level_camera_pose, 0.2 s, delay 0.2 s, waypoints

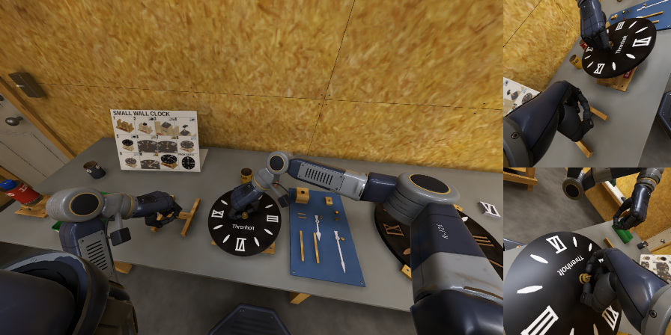R -26 526 298, -2 100 -1, -96 -2 -29, 9, tips 13 30 106, 22 64 108, 6 45 70, -10 42 62, -22 41 56. L -256 491 257, 0 100 0, -68 0 -73, 0, tips 17 -40 106, 20 -51 108, 6 -44 68, -10 -41 60, -22 -40 55. Base. Camera 635, 0 70 71, 100 0 0
R493631324498600499404498471009t500500500i500500500m500500500r500500500l500500500 L436623314500600500432500427000t500500500i500500500m500500500r500500500l500500500 B500500500

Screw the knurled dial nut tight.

R493631324498600500404498472004t491504500i507495499r500500499l501500499 L436623314500600500432500426001t501498499i500503499r500500499
